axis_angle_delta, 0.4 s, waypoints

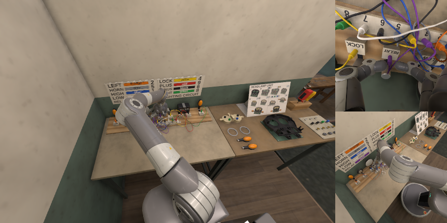R 738 -132 75, 21 -1 -98, 10 100 1, 16, tips 0 -21 158, 30 126 156, 0 18 160, -30 124 157. Base. Camera 14 123 889, 64 -29 -71, -41 -91 0

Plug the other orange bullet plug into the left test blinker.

position: 0.3 0.0 -0.6; rotation: -0.67 -0.44 0.59 0.9; thumb: 0.0 0.0 0.0; index: 0.0 -0.2 0.2; middle: 0.0 0.0 0.0
